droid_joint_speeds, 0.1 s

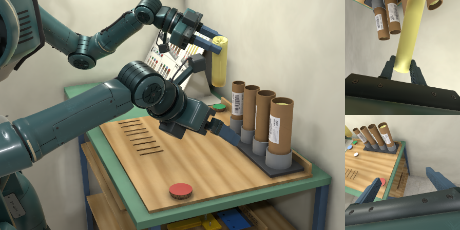R joints -3 66 7 117 -99 54 -15, 474 -328 262, 64 44 -64, 57 -82 1, 110. L joints 40 24 -35 108 22 -63 1, 604 86 312, 84 -36 -42, 51 79 35, 35. Torso joints 480. Base. Camera 265 -1173 656, 15 91 -38, 98 -17 -3

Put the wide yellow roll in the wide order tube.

[0.01, 0.00, -0.01, 0.01, -0.01, 0.00, 0.01, 0.00, 0.15, -0.50, 0.31, -0.63, 0.22, 0.50, 0.36, 0.72, 0.000, 0.000, 0.000, 0.00]
